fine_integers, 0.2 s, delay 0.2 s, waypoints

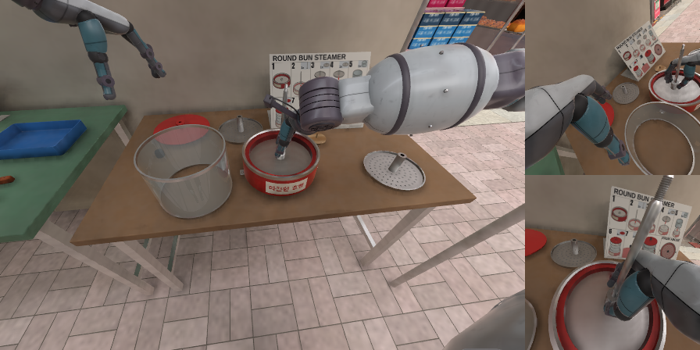R 689 -269 102, 19 26 -95, 78 -62 -1, 35, tips 21 29 153, 33 84 155, 8 85 154. L 802 72 315, -13 -12 -98, -71 70 1, 119, tips 21 14 152, 30 -130 154, 6 -130 154. Base. Camera 252 -31 488, 64 -25 -73, -37 -93 0
68863,-26853,10185,-26665,-12806,-4295,3497,2088,2912,15326,3318,8417,15474,832,8482,15398,80174,7154,31543,11490,-27444,898,11900,2144,1351,15194,2990,-12959,15360,580,-13011,15448,0,0,0

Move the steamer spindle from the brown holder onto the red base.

68729,-26778,10281,-23333,-17137,-3981,3385,2108,3099,15357,3319,8440,15480,929,8438,15395,80183,7192,31485,11489,-27439,881,11900,2142,1350,15195,2992,-12959,15360,581,-13011,15448,-13,3,12
